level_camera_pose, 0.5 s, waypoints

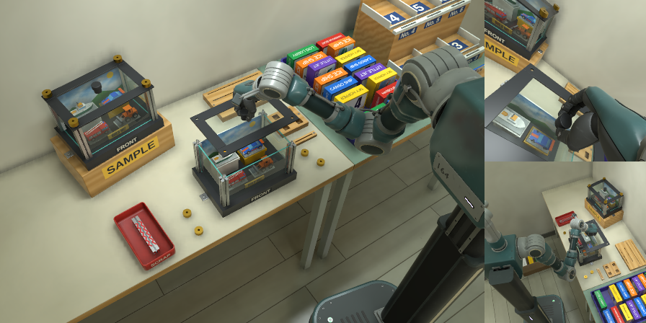R 8 900 904, -2 100 1, -56 -1 83, 15, tips 15 30 124, 23 61 125, 6 59 125, -10 43 56, -22 42 51. Base. Camera 1130, 0 78 63, 100 0 0
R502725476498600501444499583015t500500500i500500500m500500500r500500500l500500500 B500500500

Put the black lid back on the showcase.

R502730464499600499444500583001t501519494i498490497m499491496r501499500
